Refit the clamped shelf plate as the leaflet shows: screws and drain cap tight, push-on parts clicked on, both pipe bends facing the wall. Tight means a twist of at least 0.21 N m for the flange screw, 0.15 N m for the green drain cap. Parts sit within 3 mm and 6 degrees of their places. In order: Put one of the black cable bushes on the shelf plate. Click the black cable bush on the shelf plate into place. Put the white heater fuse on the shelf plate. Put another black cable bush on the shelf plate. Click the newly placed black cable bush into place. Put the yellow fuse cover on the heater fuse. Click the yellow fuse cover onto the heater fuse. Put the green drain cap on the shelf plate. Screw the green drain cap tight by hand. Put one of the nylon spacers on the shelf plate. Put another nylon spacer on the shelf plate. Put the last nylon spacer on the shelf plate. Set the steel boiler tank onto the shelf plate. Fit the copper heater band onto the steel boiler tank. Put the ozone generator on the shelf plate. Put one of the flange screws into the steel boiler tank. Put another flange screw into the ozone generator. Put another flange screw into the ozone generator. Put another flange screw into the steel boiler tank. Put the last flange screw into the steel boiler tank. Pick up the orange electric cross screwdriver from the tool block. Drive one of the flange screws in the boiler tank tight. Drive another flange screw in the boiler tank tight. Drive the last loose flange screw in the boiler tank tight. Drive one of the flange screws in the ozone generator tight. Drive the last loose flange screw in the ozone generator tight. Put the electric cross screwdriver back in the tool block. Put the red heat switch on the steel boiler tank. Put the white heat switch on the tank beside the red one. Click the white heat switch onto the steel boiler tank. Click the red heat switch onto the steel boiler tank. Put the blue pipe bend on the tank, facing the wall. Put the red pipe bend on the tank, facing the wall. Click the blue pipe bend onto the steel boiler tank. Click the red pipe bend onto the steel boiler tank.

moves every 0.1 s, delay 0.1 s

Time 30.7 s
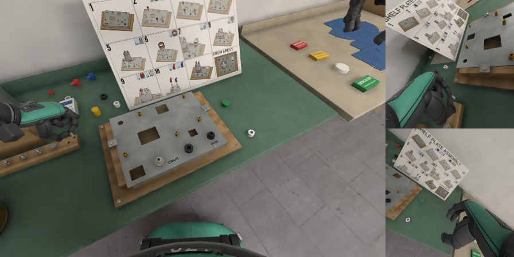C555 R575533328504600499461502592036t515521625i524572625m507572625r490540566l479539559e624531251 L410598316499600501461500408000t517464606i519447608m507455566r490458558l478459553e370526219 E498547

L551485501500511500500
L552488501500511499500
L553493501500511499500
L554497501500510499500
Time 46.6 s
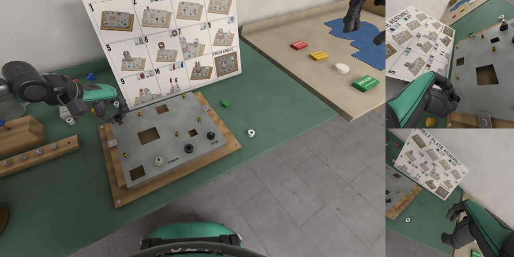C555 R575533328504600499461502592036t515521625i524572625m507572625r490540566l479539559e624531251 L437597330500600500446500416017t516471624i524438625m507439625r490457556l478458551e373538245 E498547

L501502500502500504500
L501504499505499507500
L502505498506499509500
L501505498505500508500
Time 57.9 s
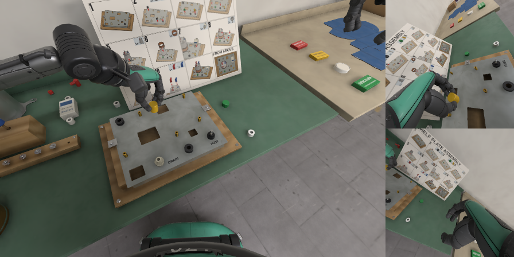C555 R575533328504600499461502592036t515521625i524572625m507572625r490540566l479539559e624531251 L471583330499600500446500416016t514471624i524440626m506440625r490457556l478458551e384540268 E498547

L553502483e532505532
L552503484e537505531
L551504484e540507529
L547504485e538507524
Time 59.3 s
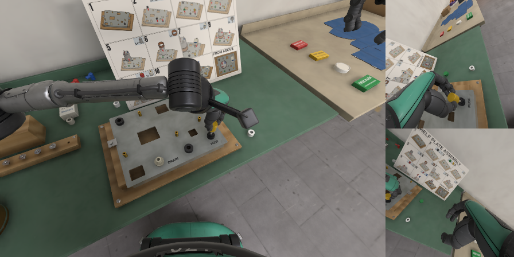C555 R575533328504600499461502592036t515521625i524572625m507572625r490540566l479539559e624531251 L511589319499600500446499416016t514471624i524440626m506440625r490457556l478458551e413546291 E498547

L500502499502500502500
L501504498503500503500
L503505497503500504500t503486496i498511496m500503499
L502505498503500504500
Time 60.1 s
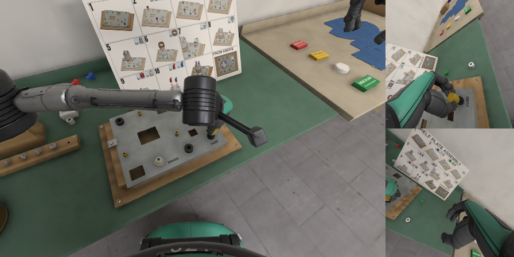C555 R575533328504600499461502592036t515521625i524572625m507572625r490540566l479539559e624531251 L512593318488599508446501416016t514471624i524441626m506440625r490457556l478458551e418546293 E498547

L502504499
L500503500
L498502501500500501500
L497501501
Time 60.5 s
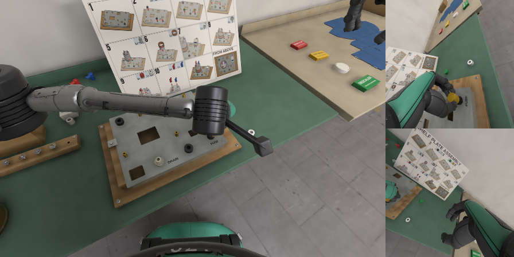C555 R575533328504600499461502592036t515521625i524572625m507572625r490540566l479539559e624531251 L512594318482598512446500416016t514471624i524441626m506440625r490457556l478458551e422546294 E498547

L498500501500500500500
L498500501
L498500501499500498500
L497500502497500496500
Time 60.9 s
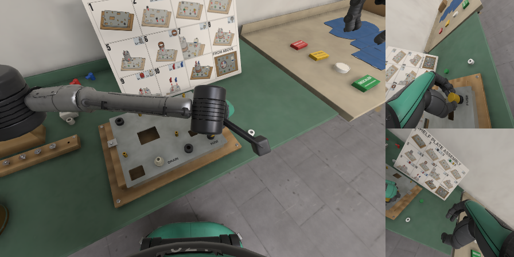C555 R575533328504600499461502592036t515521625i524572625m507572625r490540566l479539559e624531251 L511594318482598511446500416016t515471624i524441626m506440625r490457556l478458551e421546294 E498547

L496500502495500493500
L496501502494500491500
L496501502494500491500
L498502501495500492500
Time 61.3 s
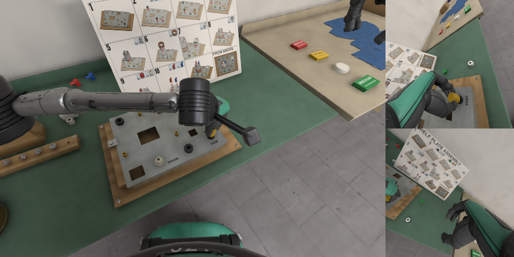C555 R575533328504600499461502592036t515521625i524572625m507572625r490540566l479539559e624531251 L510595319493600505446500416016t515471624i524440626m506440625r490457556l478458551e416548292 E498547

L499503500497500495500e492501496
L500502500498500497500
hold
hold
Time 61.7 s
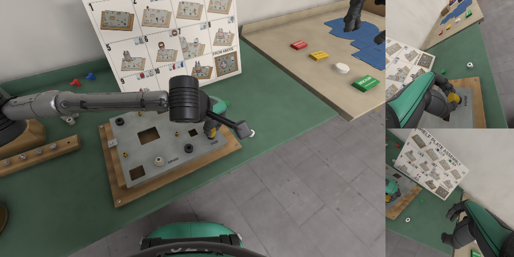C555 R575533328504600499461502592036t515521625i524572625m507572625r490540566l479539559e624531251 L511596319500600500446500416016t515471624i524440626m506440625r490457556l478458551e412549290 E498547

hold
Lt501493498i499506498m500502499
Lt500499500i500501500m500501500
Lt500501500i500499500m500499500
Lt500501500i500498500m500498500
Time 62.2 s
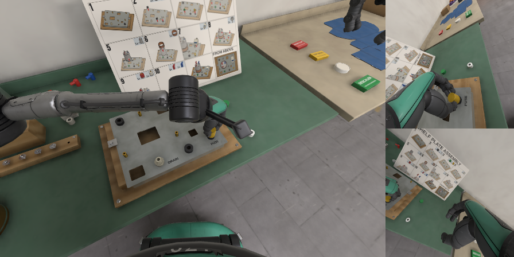C555 R575533328504600499461502592036t515521625i524572625m507572625r490540566l479539559e624531251 L511596319500600500446500416018t515472625i525440626m506439625r490457556l478458551e412549290 E498547

Lt500502500i500498500m500497500
Lt500502500i500497500m500497500
Lt500507500i499489500m500491500r500502504l501502502
Lt500505500i499490499l501502503
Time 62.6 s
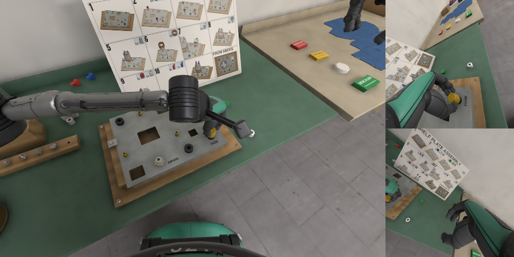C555 R575533328504600499461502592036t515521625i524572625m507572625r490540566l479539559e624531251 L511596319500600500446500416023t514475625i525436626m506436625r490457556l478458551e412549290 E498547

Lt501503500m500494500r500502507l500502506
Li500498500
Lr500500504l500501503
Li500501500r500500502l501500502
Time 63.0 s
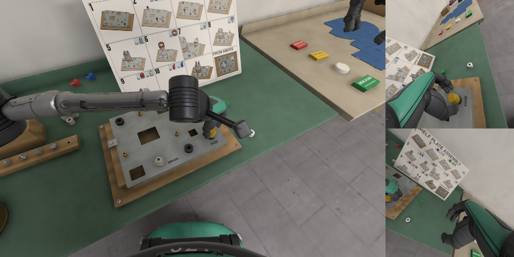C555 R575533328504600499461502592036t515521625i524572625m507572625r490540566l479539559e624531251 L511596319500600500446500416036t515479625i524427626m506428625r490460563l478461557e412549290 E498547

Lt500499500r500500502
Ll500500502
L500496499
L500490499l500500501
L499487498
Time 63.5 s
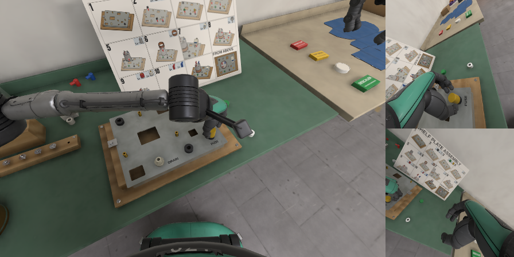C555 R575533328504600499461502592036t515521625i524572625m507572625r490540566l479539559e624531251 L511595319500600500446500416034t515478625i524428625m506428625r490459566l478461560e412549290 E498547

L497488495
L494492490500500501500
L491497486
L492502487
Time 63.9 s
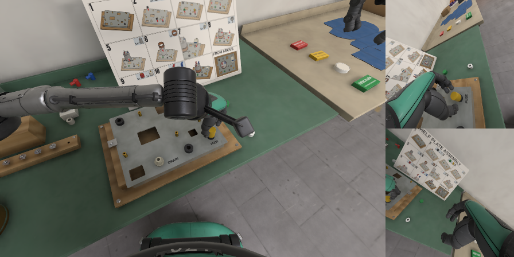C555 R575533328504600499461502592036t515521625i524572625m507572625r490540566l479539559e624531251 L509590316499600500446500416034t515478625i524428625m506428625r490459566l479461560e411547290 E498547

L495506493
L498508498
L500508499
L500509499
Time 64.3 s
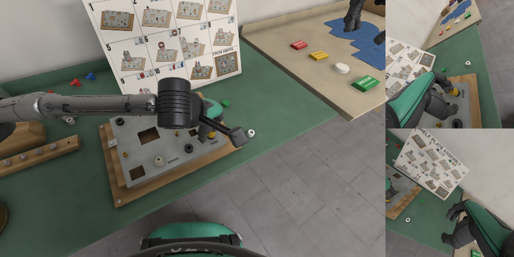C555 R575533328504600499461502592036t515521625i524572625m507572625r490540566l479539559e624531251 L507592313499600501446500416034t515478625i524429625m506429625r490459566l479461560e409548288 E498547

L500512499
L499513499i500498501
Lm501497502
hold
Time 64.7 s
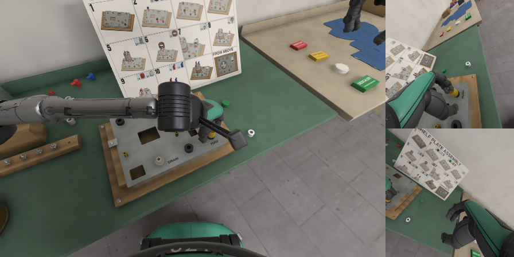C555 R575533328504600500461502592036t515521625i524572625m507572625r490540566l479539559e624531251 L508593314501600502446502416033t515478625i523430625m506430624r490459566l479461560e409549288 E498547

Li501496501
L499512499m501496502
R497504503t500497500i500503500m500504500 L498504500
R492513507500499500500 L497488501i501495501m501495502e500489503
R486523512 L488476503498499502500i501496501m500496502
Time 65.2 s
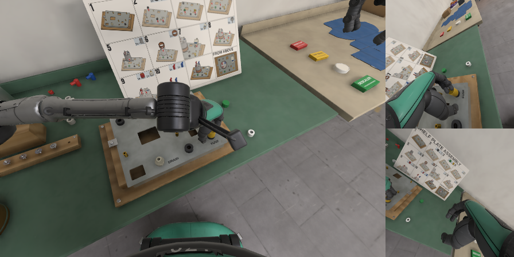C555 R574533328504600500461502592037t515521625i524573625m507573625r490540566l479539559e624531251 L507593314500600502446502416034t515478625i524429625m507429625r490459566l479461560e409549288 E498547

R481530515500499501500 L474471504499497501500i500501500m499500500
R476535517500499501500 L462473503499497501500m499502499
R473538518500499500500 L456473503499497500500m500503499
R473539519500498500500e493514516 L454473504500496500500
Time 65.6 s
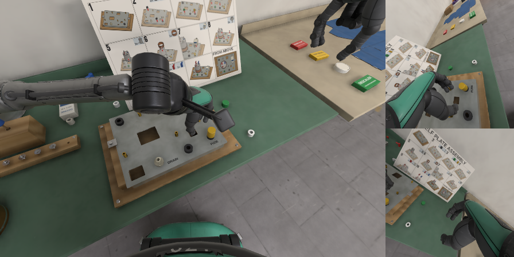C555 R566545334503600499460502592042t515518625i524575625m507576625r490540566l479539559e623535255 L497583314499600500449500414036t515478625i524427626m506426626r490459566l479461560e401543284 E498547

R474540519 L455474505500496501500
R474540519501499501500 L456474505499496501500
R474541519501499501500 L456474505499497501500e471483467
R474540519 L455473505499497501500
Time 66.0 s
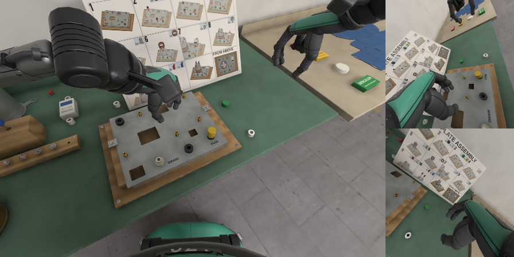C555 R555562342502600499458502591042t515518625i524575625m507576625r490540566l479539559e619542263 L479571316499600500454499411035t515478625i524428626m507428626r490459566l479461560e386537272 E498547

R474540520501499500500 L455473504499496500500
R474540520501498501500 L454474504500496500500
R474540519 L455474504500496501500
R474540519 L455474504499496501500
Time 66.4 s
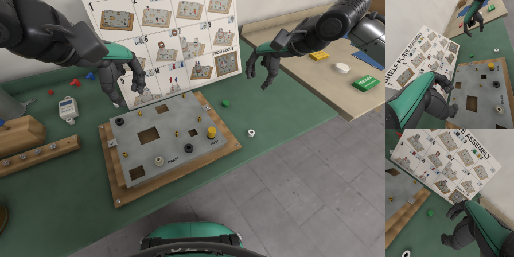C555 R544579350501600500456501590042t515518625i524575625m507576625r490540566l479539559e612551270 L459560317499600500458499409035t515478625i524428626m507428626r490459566l479461560e376531256 E498547

R474540520501499500500 L455474505499497501500
R476538518501498501500 L455473505499497500500
R480534515 L455473505499496500500
R487527511 L456474504500496501500
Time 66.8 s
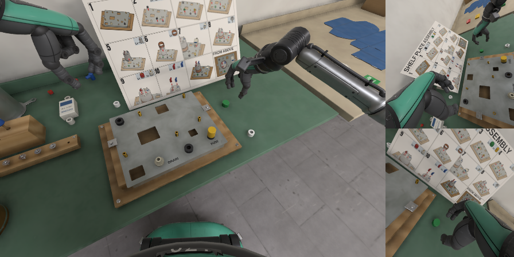C555 R533595358500600500454500589042t515518625i524575625m507576625r490540566l479539559e603560277 L440549318499600499463498407035t515478625i524428626m507428626r490459566l479461560e372528243 E498547

R494521505 L456474504500496501500
R499513501 L459475504500497501500
L463478503499497500500
L471483503
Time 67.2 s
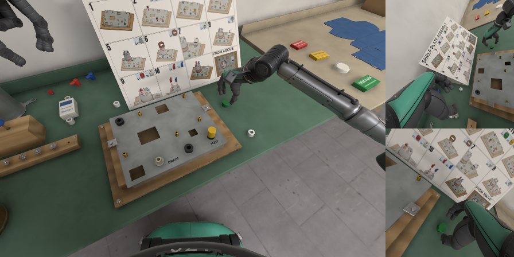C555 R529605361500600500454500589042t515518625i524575625m507576625r490540566l479539559e599564278 L422538320498600499468498405035t515478625i524428626m507428626r490459566l479461560e371527237 E498547

L479488502500498501500
L488493501
hold
L500499500500500500500
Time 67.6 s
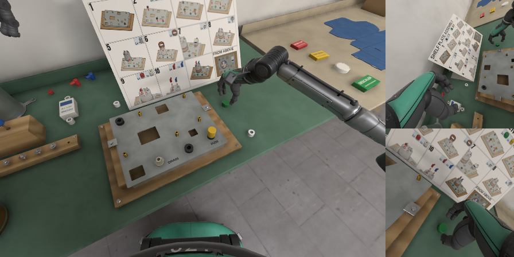C555 R529605361500600500454500589042t515518625i524575625m507576625r490540566l479539559e599564278 L412532320498600498470498405035t515478625i524428626m507428626r490459566l479461560e371526235 E498547

hold
hold
R500508500
R500516501
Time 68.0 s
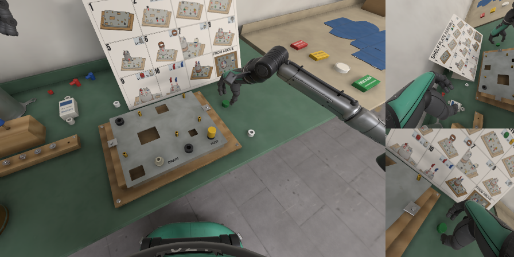C555 R529605361500600500454499589042t515518625i524575625m507576625r490540566l479539559e599564278 L412532320498600498470498405035t515478625i524428626m507428626r490459566l479461560e371526236 E498547

R500518500
R500513500500499499500 L500500500
R500507500
R500502500500500500500
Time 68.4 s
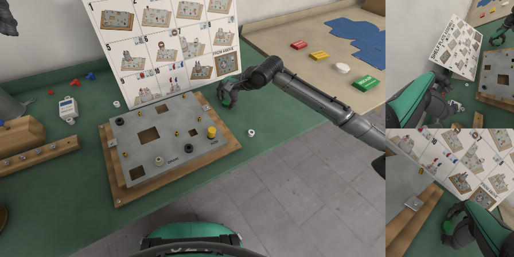C555 R529612361501600500453500588042t515518625i524575625m507576625r490540566l479539559e598566277 L412532320498600498470498405035t515478625i524428626m507428626r490459566l479461560e371526236 E498547

hold
Rt500504500i500498500m500498500
Rt500506500i500496500m500495500
Rt500506500i500496500
Rt500505500i500496500m500495500
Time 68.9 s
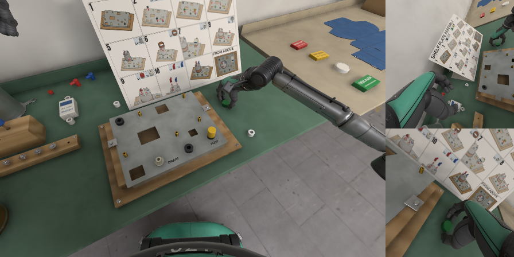C555 R529612361500600500453500589037t515522625i524573625m507573625r490540566l479539559e598566277 L412532320498600498470498405035t515478625i524428626m507428626r490459566l479461560e371526236 E498547

Rt500505500i500496500m500495500
Rt500505500i500496500m500495500
Rt500505500i500496500m500495500
Rt500505500i500496500m500495500
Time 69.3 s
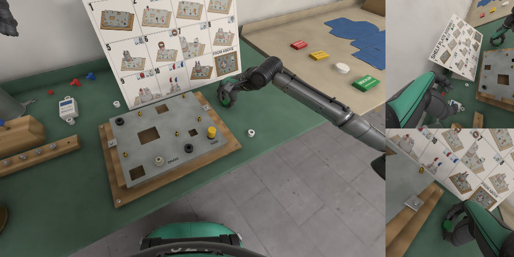C555 R529612361500600500453500589025t515528625i524568625m507567625r490540566l479539559e598566277 L412532320498600498470498405035t515478625i524428626m507428626r490459566l479461560e371526236 E498547

Rt500500499i500495500m500501500
Rt500505498i499499499m500498499
Rt501512497i499497499m499495498r500501498l500501498
Rt502515497i499496499m499494498r500500497l501500497
